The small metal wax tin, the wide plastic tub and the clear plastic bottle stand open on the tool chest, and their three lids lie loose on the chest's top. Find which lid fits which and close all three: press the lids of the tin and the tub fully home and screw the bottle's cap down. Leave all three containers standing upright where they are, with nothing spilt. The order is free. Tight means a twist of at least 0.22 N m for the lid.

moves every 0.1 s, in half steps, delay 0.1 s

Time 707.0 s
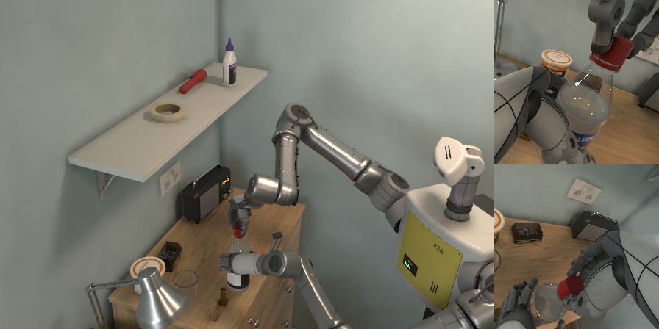C530 R499736563499600499455501589025t515528633i527569635m507570635r489547560e544669621 L500768563490562578599500513098t510505634i525391635m506390636r489391632e583764460

Rt497533488
Rt497533488 Li500499500
Rt497533488i496480492
Rt497533488
Rt497533487
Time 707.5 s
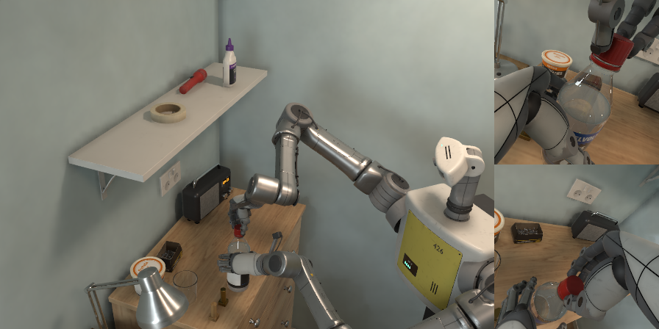C530 R499736563499600499455501589025t515528633i527569635m507570635r489547560e544669621 L500768563490562578599500513104t509510633i525387635m507388636r489387632e583764460

Rt497533487
Rt497533487
Rt497533488
Rt497533488
Rt497533488
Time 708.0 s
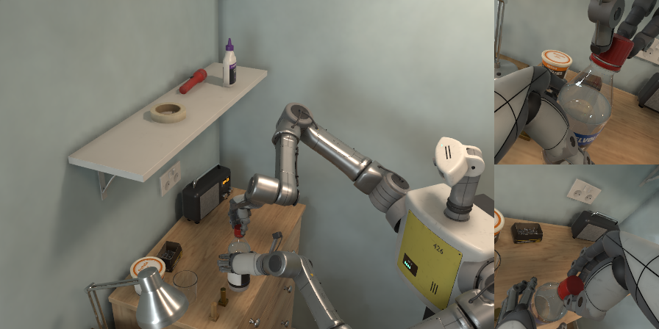C530 R499736563499600499455501589025t515528633i526569635m507570635r489547560e544669621 L500768563490562578599500513104t509510633i525388635m507388636r489387632e583764460

Rt497533487
Rt497533487
Rt497533488
Rt497533488
Rt497533488
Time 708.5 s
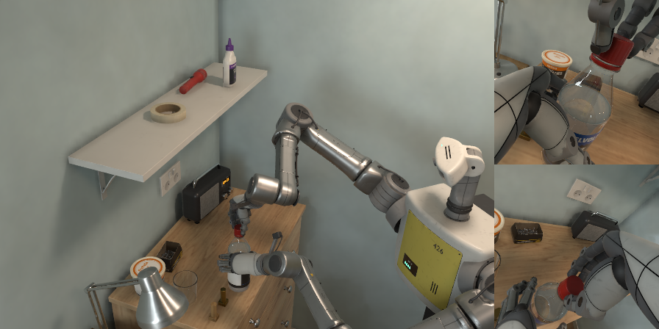C530 R499736563499600499455501589025t515528633i526569635m507570635r489547560e544669621 L500768563490562578599500513104t509510633i525388635m507388636r489387632e583764460

Rt497533487
Rt497533487
R503492506t497533488 L506494489
R503492518t497533488 L509492478
R502494536500502500500t497533488 L510486460
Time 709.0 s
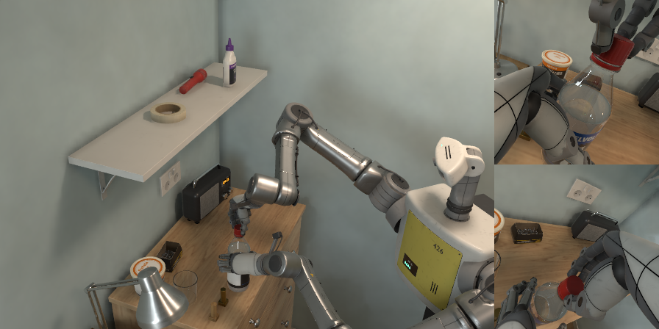C530 R498736563499600499455501589025t515528633i526569635m507570635r489547560e544670622 L500768562490562578599500513104t509510633i525388635m507388636r489387632e583764459

R498496553500506500500t497533488 L511480445
R487498567500512500500t497533487 L514474435
R476496575502514500500t497533487 L517468430e508486436
R464494577502514500500t497533488 L521462432e506480436
R455494572502514500500t497533488 L526454437e506478440
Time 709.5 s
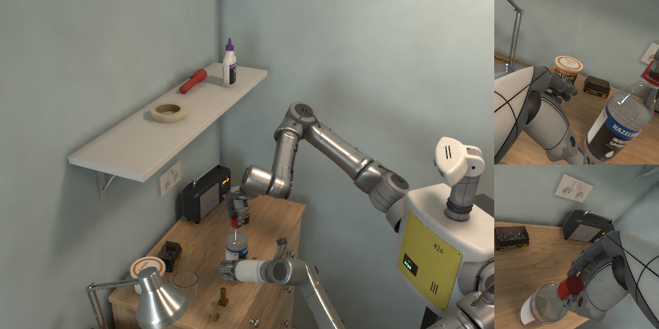C530 R496737576499600499460501592025t515528633i526569635m507570635r489547560e549673631 L502764550490562578599500513104t509510633i525388635m507388636r489387632e586764447

R451494571500514502500t497533488 L531446444e505474446
R451492571500514502500t497533488 L535440452e504470451
R451492571502514502500t497533487 L538438457e503470455
R451492571502514502500t497533487 L536440462e501470459
R450492567500514502500t497533488 L533446466
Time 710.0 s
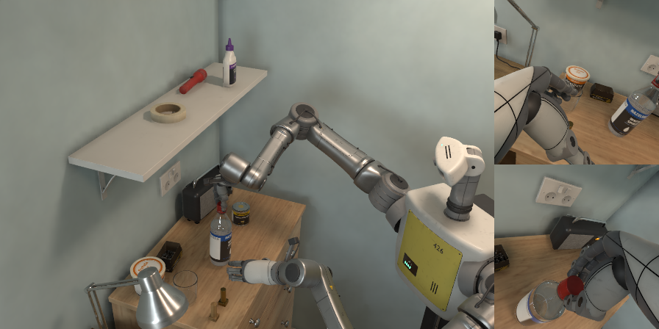C530 R481737598501600499474501597025t515527633i526569635m507569635r489547560e552675636 L509749534489562578599500513104t509510633i525388635m507388636r489387632e588758433

R454492564500514502500t497533488 L528454471
R461494557502512502500t497533488 L519472483
R464492550502510502500t497533488e486506486 L509488492
R469492544502508502500t497533488e485502484
R475492534501506504500t496533488e488502486
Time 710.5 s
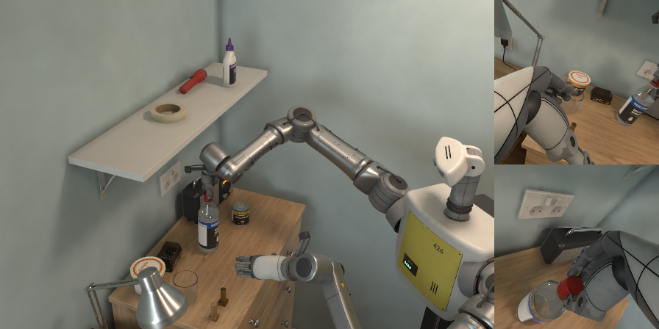C530 R470737613501600500484500599025t515527633i526569635m507569635r489547560e550678635 L515741529490562578599500513104t509510633i525388635m507388636r489387632e588754427

R485498523501504504500t496533488
R492504513500504502500t496533488
R499506504t496533488
R502506498t496533488
R503502495t496533488
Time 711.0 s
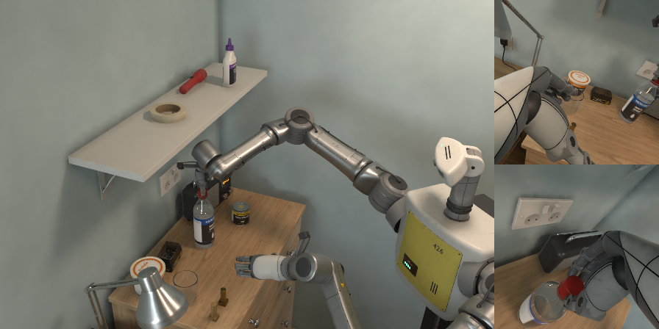C530 R464739621501600500490500599025t515527634i526569635m507569635r489547560e549679634 L514741529490562578599500513104t509510633i525388635m507388636r489387632e588753427

R506500497t496533488
R506498499t496533488
R504500499t496533488
Rt496533488
Rt496533488
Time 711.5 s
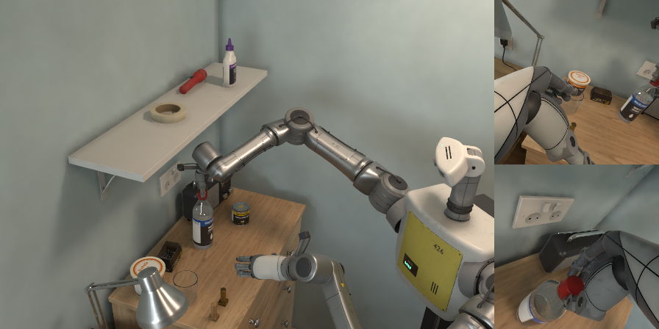C530 R464740621500600500490500599025t515527633i526569635m507569634r489547560e548679634 L515741529490562578599500513104t509510633i525388635m507388636r489387632e588753427

Rt496533488
Rt496533488
R504494499t496533488
Rt496533488
Rt496533488
Rt496533488
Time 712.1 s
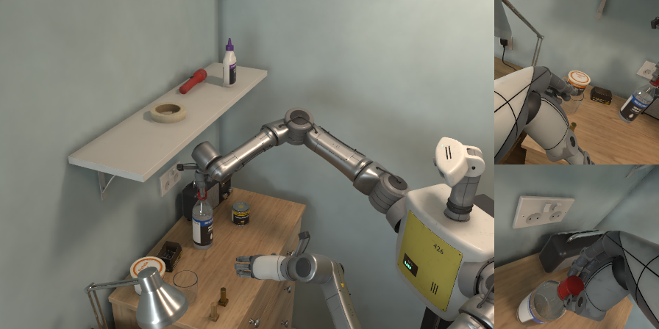C530 R464740621500600500490500599025t515527634i526569635m507569634r489547560e548680634 L514741529490562578599500513104t509510633i525388635m507388636r489387632e588753427

Rt496533488
R504492499t496533488
Rt496533488
Rt496533488
Rt496533488
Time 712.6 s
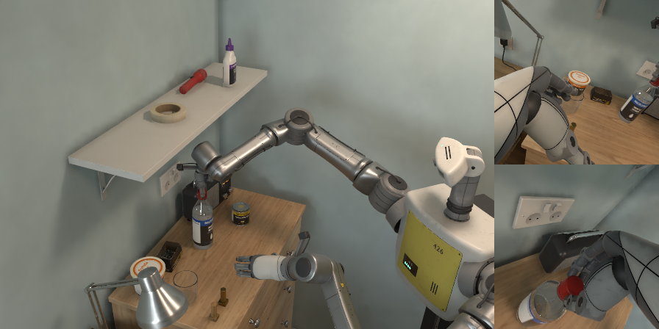C530 R464740621500600500490500599025t515527634i526569635m507569634r489547560e548680634 L514741529490562578599500513104t509510633i525388635m507388636r489387632e588753427

R506492497t496533488
R506496497t497522493i498487496m500492497
Rt499505499i499497499m500498499
Rt500499500i500501500m500501500
hold
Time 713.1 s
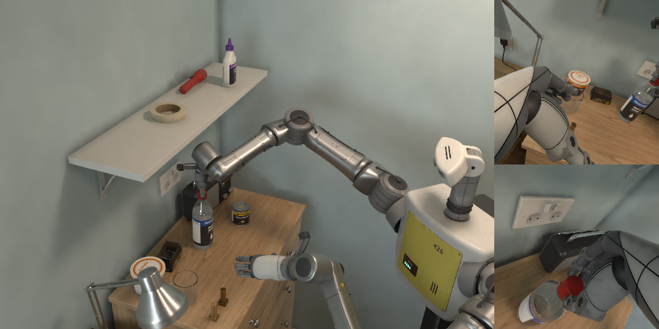C530 R464740621500600500490500599027t515526634i526569635m507570635r489547560e548679634 L515741529490562578599500513104t509510633i525388635m507388636r489387632e588753427

Ri500501500m500501500
Rt500500499
Rt500497500i500503500m500503500
Rt499494500i499509500m500508500r500498504
Rt499493500i499513499m500511500r500497507
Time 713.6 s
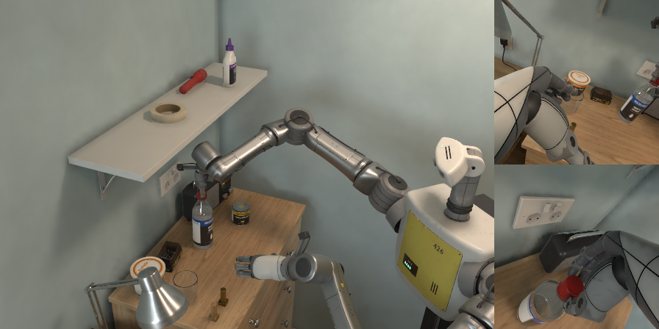C530 R464740621500600500490500599032t514524633i527572636m507572635r489547560e548680634 L514741529490562578599500513104t509510633i525388635m507388636r489387632e588753427

Rt499492500i499512499m500511500r500497507
Rt499492500i500510500m500511500r500499506
Rt499493500i500507500m500508500r500500504
hold
Ri500502500
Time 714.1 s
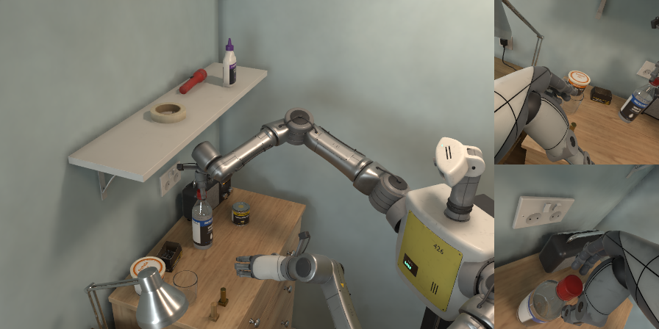C530 R464740621500600500490500599058t513514633i526588635m507588635r489544569e548680634 L514741529490562578599500513104t509510633i525388635m507388636r489387632e588753427

Rr500500501
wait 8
R504492499
R506484497
R506474497
R513472494500496500500
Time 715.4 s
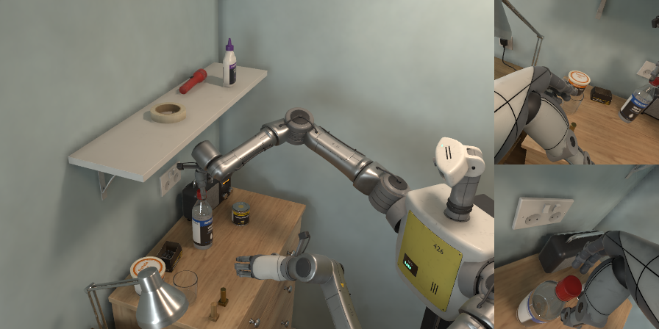C530 R464739621500600500490500599064t512511633i526591635m507590635r489544571e548679634 L514741529490562578599500513104t509510633i525388635m507388636r489387632e588753427

R536480486500484500500
R563490476500474500500
R582496468500466500500
R590496465500462500500 L506496499
R591494463500462498500
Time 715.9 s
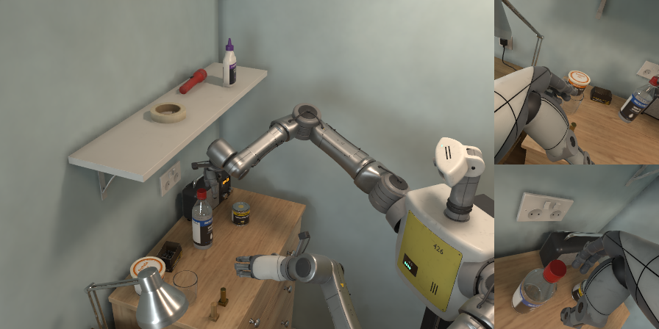C530 R475736616500600500473499596064t512511633i526591635m507590635r489544571e557678643 L515741529490562578599500512104t509510633i525388635m507388636r489387632e588753427

R589496463500462498500
R587496464500462498500
R580494467498466498500
R569496473497472496500
R551496478500478498500
